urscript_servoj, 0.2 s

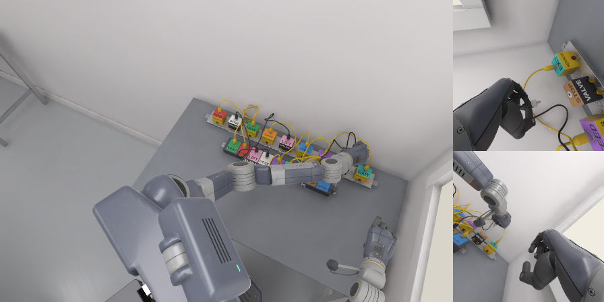R joints 73 35 -71 114 49 -42 -20, 553 -200 243, 66 15 -74, 63 44 64, 11, tips 18 28 107, 17 65 108, 6 44 74, -10 40 66, -22 39 60. L joints -5 61 -48 43 -12 -44 -7, 781 55 165, 62 58 -53, -71 71 -5, 1, tips 17 -35 105, 19 -57 108, 6 -45 63, -10 -44 56, -22 -42 50. Torso joints 641. Base. Camera 46 -133 1236, 28 40 -87, 78 -62 -3
servoj([1.2721, 0.6190, -1.2383, 1.9893, 0.8468, -0.7394, -0.3441]) # right
rq_move(226) # right
set_thumb([0.018, 0.028, 0.107]) # right
set_index([0.017, 0.065, 0.108]) # right
set_middle([0.006, 0.044, 0.074]) # right
set_ring([-0.010, 0.040, 0.066]) # right
set_little([-0.022, 0.039, 0.060]) # right
servoj([-0.0800, 1.0715, -0.8396, 0.7441, -0.2057, -0.7743, -0.1203]) # left
rq_move(251) # left
set_thumb([0.017, -0.035, 0.105]) # left
set_index([0.019, -0.057, 0.108]) # left
set_middle([0.006, -0.045, 0.063]) # left
set_ring([-0.010, -0.044, 0.056]) # left
set_little([-0.022, -0.042, 0.050]) # left
set_torso([0.641])
set_base([0.000, 0.000, 0.0000])

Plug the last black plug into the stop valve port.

set_index([0.018, 0.065, 0.108]) # right
servoj([-0.1117, 1.0315, -0.8913, 0.6603, -0.4393, -0.7123, 0.0736]) # left
rq_move(255) # left
set_thumb([0.021, -0.056, 0.093]) # left
set_index([0.023, -0.036, 0.094]) # left
set_base([0.000, 0.000, 0.0001])
